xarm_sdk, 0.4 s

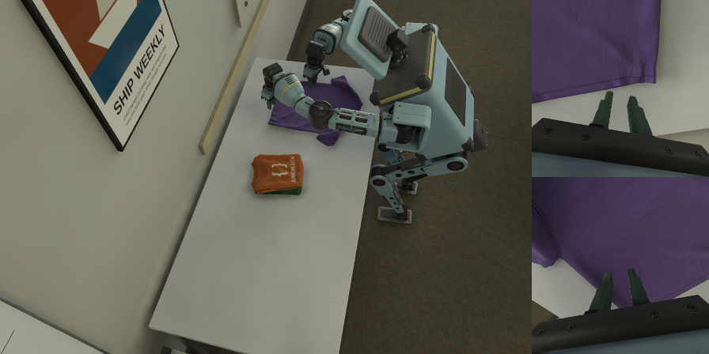R 532 -86 69, 7 5 -100, 37 93 7, 25. L 697 80 69, 11 3 -99, 38 92 7, 25. Base. Camera 192 1450 1638, 22 -51 -83, -96 -26 -10
right.set_servo_cartesian([532.1, -85.6, 68.9, 176.0, 2.7, 158.2])
right.set_gripper_position(193)
left.set_servo_cartesian([697.2, 80.4, 69.3, 175.8, 5.1, 157.4])
left.set_gripper_position(193)
base.move(0.0, 0.0, 0.0)

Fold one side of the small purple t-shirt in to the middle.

right.set_servo_cartesian([496.8, -76.7, 68.2, 177.6, 1.9, 171.8])
right.set_gripper_position(251)
left.set_servo_cartesian([695.2, 71.9, 69.6, 177.9, 5.0, 171.1])
base.move(0.1, 0.0, 0.0)
